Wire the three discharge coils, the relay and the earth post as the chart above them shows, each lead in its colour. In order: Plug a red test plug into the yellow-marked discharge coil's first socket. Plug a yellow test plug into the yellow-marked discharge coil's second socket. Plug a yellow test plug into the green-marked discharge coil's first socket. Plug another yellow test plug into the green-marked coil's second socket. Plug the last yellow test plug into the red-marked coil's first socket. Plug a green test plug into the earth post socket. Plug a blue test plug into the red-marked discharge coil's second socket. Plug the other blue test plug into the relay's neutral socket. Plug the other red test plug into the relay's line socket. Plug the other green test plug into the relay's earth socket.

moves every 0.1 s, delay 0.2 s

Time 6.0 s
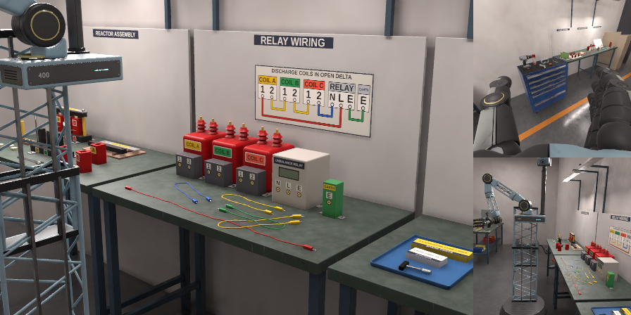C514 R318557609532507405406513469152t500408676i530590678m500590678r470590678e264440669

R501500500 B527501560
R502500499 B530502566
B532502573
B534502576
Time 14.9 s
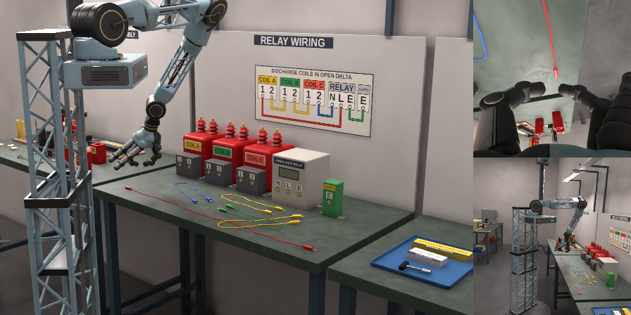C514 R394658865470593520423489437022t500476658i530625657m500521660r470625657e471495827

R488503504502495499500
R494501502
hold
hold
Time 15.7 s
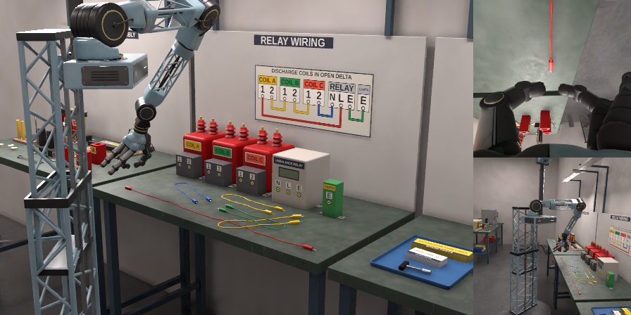C514 R387659867471593521430494429022t500476658i530625657m500521660r470625657e467497830

R501499500
hold
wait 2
R499506500
R499514500500500499500
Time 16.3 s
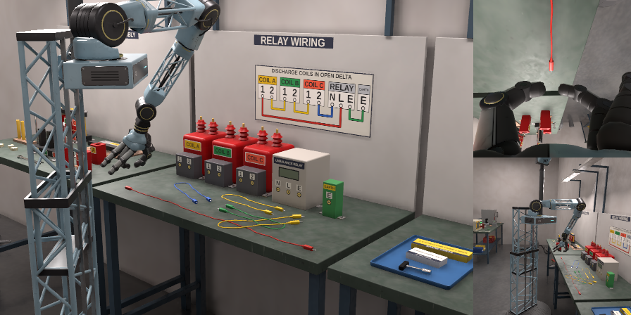C514 R387659867471593521430494429022t500476658i530625657m500521660r470625657e467497830

R498527500
R497536501
R496539502501499500500
R497535502
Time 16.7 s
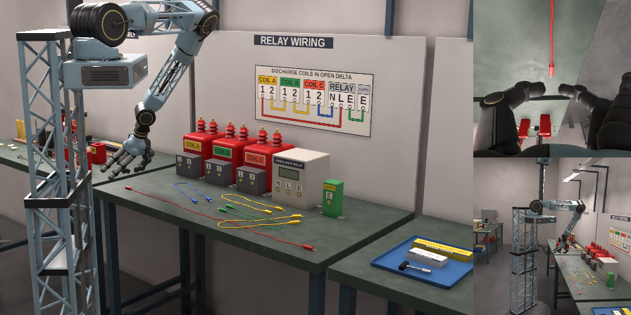C514 R387669868472594521430494429022t500476658i530625657m500521660r470625657e466507832

R498525502
R498514501
R499505500
hold
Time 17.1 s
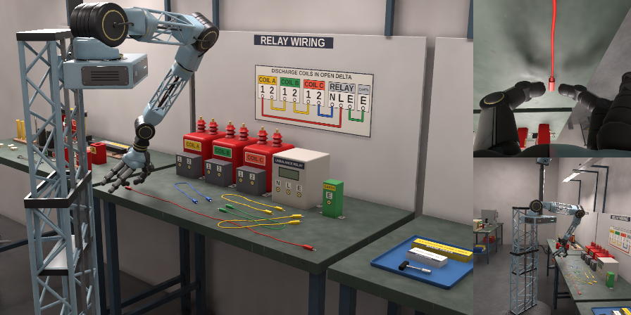C514 R385680869471594521430495428022t500476658i530625657m500521660r470625657e465518832

R500500500
hold
hold
hold
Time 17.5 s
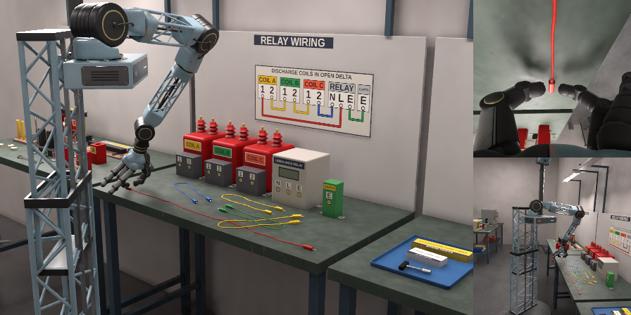C514 R385681869472593521430495429022t500476658i530625657m500521660r470625657e465519831

R500501499
R500503499
R500504500
R500504500
R500504500
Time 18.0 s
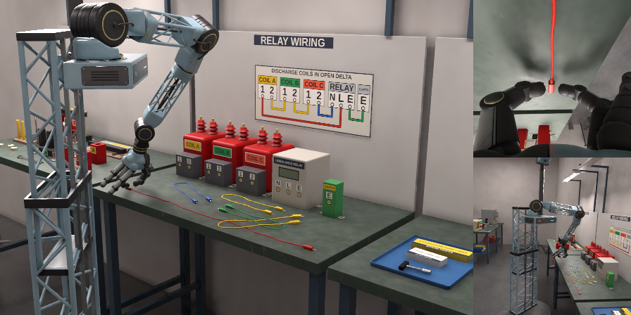C514 R385681869472593521430495429022t500476658i530625657m500521660r470625657e465520831

R500505499e498503501
R500505500
R500505500
R501505500
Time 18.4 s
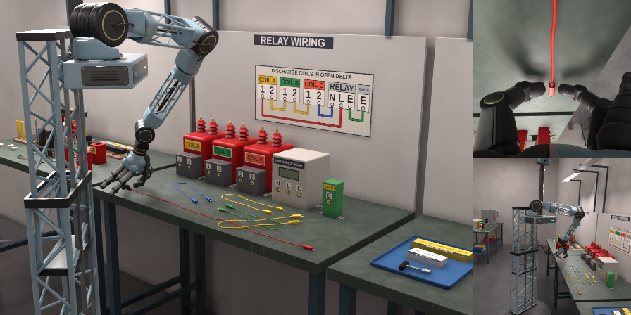C514 R385683869471593521430495428022t500476658i530625657m500521660r470625657e465521832

R501505499
R500505499
R500500500 B500500500
R500499499
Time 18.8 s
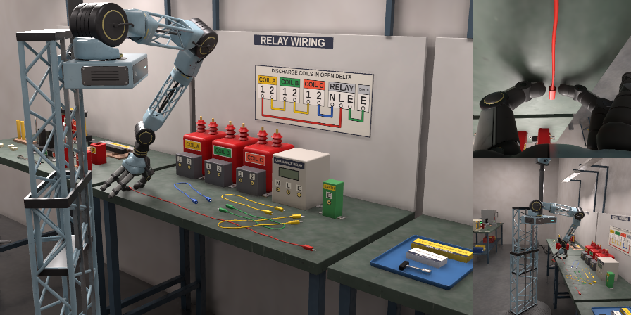C514 R385685869472593521430495428021t500477657i530625657m500521660r470625657e464522832

Rt500499502
hold
hold
hold
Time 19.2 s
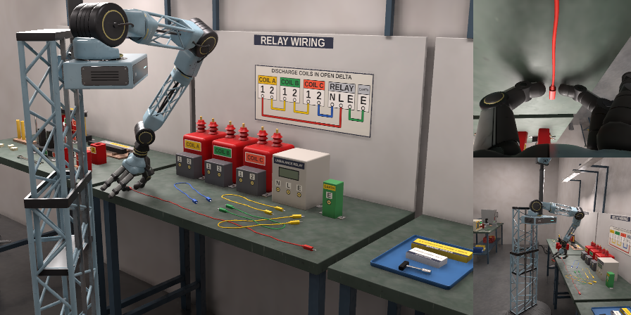C514 R386685869472594521430495428021t500476658i530625657m500521660r470625657e464522832

R499501500
R494500503
R489500505
R490503505
R496505502
R500505499
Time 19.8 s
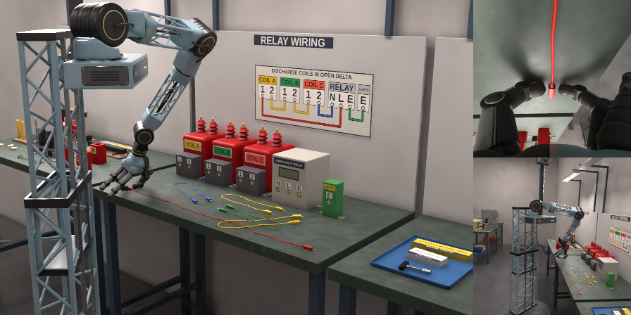C514 R384685870472593521430495429021t500476658i530625657m500521660r470625657e463522833

hold
hold
Rt500502501m500497500
Rt500503501m500495500
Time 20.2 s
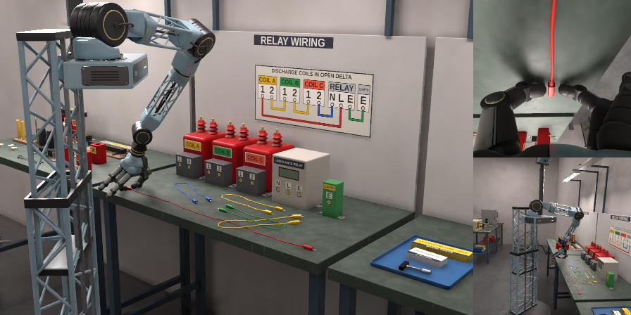C514 R383685871472594522430496428020t500478657i530625657m500521660r470625657e462523833

hold
Rt500503501m500496500
Rm500496501
Rt500502502m500496501
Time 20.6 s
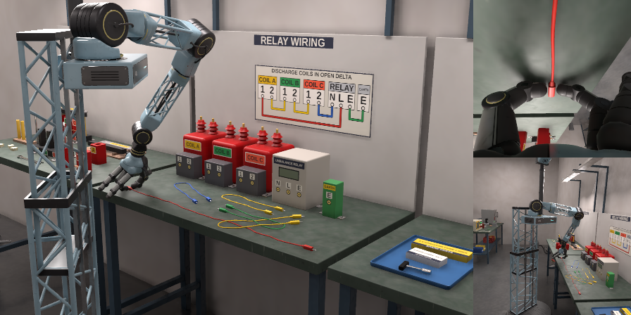C514 R383685871472594522430496428014t500480656i530625657m500517659r470625657e462523833

Rt500502502m500496501
R499504499t500502499i500499501m500494497r500499501
Rt500510494i500494505m500482488r500494505
Rt500517489i500493506m500472478r500493506
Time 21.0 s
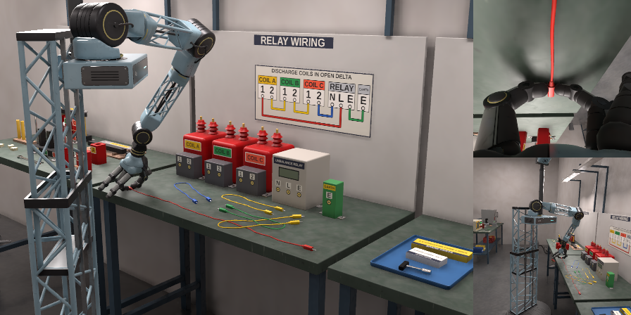C514 R383685871472594522430496429009t500482657i530625657m500514660r470625657e462523833

Rt500519489i500492506m500470477r500492506
Rt500520489i500492506m500468477r500492506
Ri500492506r500492506
Ri500492505r500492505
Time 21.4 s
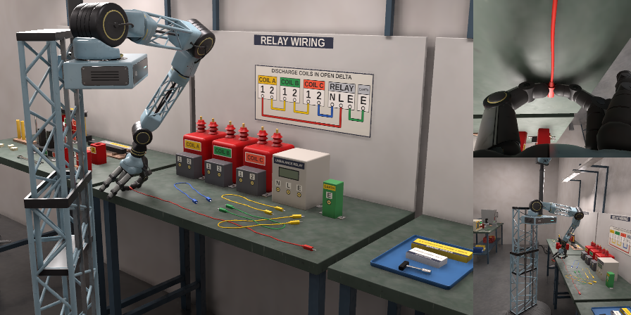C514 R383685871472594522430496429006t500483655i530617663m500512659r470617663e462523833

Ri500492505m500468476r500492505
R499502499t500520488i500492505r500492505
R499499499i500492505r500492505
R499493500500501500500i500492504r500492504
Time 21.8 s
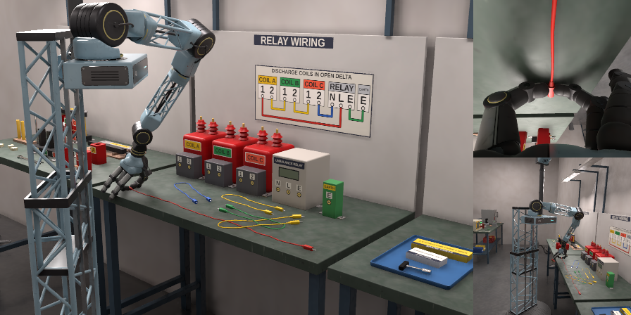C514 R383685871472594522430495429006t500483656i530607670m500512659r470607670e462523833

R499485502500502500500t500519489i500493503m500470477r500493503
R498474506500504501500t500516491i500493503m500474481r500493503
R496464513499506501500t500513493i500491504m500478485r500491504
R494457521499510501500t500509495i500491504m500483489r500491504
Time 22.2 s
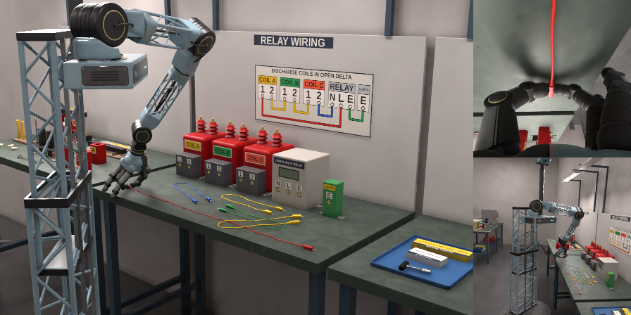C514 R382681871472594522429495430006t500483657i530597675m500512660r470597675e463519833

R492454530499514501500i500496501r500496501
R491458535498519502500t500512493i500502499m500479486r500502499e490468506
R493466540498523503500t500514492i500504498m500476484r500504498e488478507
R496477541499526503500t500516490i500504499m500473481r500504499
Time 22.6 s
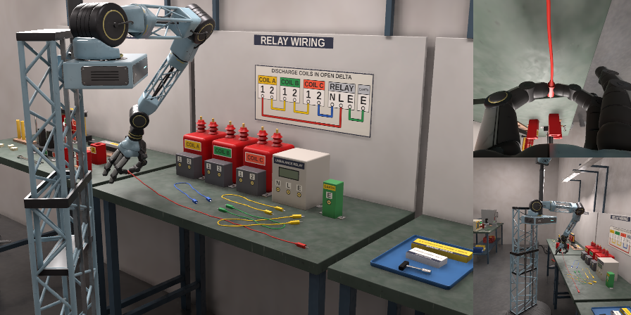C514 R380666879474593525420494440006t500483657i530589679m500512660r470589679e462507835

R501487539499528503500t500518489i500503499m500471478r500503499
R507496533499529504500t500520487m500468475
R514498530500529504500
R520500523501529504500t500522486m500466474
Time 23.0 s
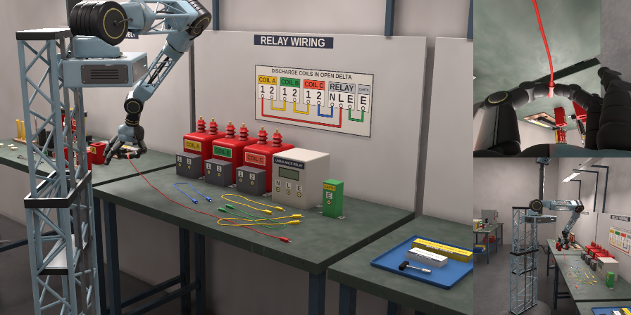C514 R379656897481593531403488477006t500483657i530594677m500512660r470594677e460505836

R525500516501529504500
R532502510502529504500
R538505504502528503500
R543511499502527503500
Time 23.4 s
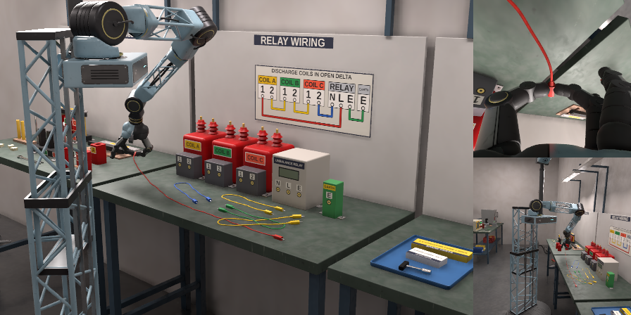C514 R388655906490593537403482518005t500484657i530594676m500512660r470594676e468515830

R546517496502526503500
R545523495502523502500e523535474
R540525499502518501500e516532479
R533524504502511501500
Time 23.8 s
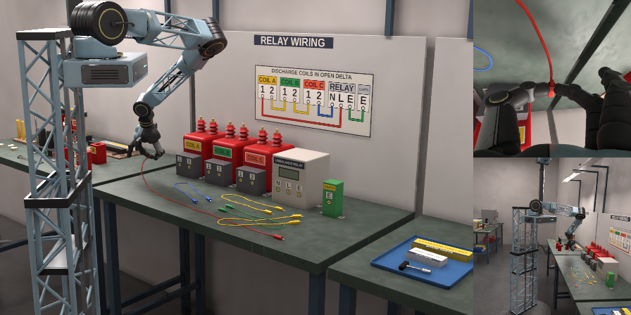C514 R404659907499592540416478549005t500484657i530594676m500512661r470594676e476523823

R524520509501506500500
R515515508
R509509507
R505504504t500519488i500498501m500469477r500498501
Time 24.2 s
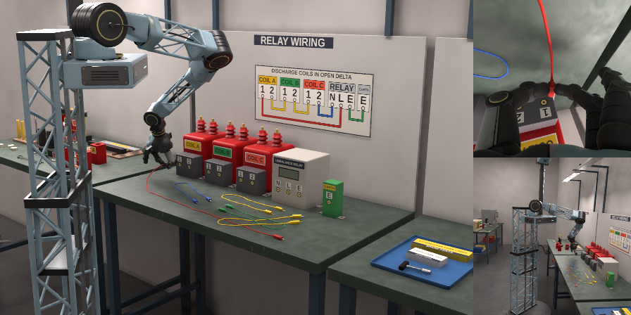C514 R418670908506591541427476564005t500484657i530594676m500512661r470594676e479534817

R502501502t500516490i500494502m500473481r500494502
Rt500512493i500493503m500478486r500493503
R499500500t500510494i500497501m500482489r500497501
Ri500501499r500501499
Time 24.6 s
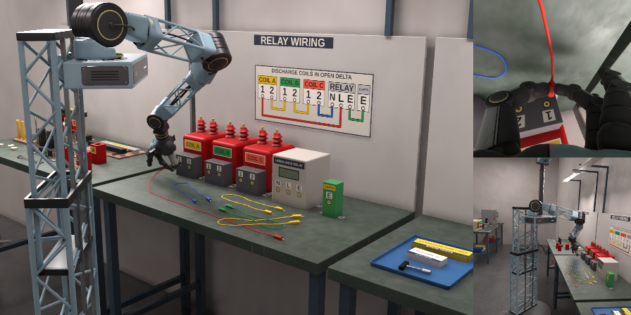C514 R420672910506591541427476564005t500484657i530591678m500512661r470591678e479535817

Ri500504498r500504498
hold
hold
Ri500503499r500503499
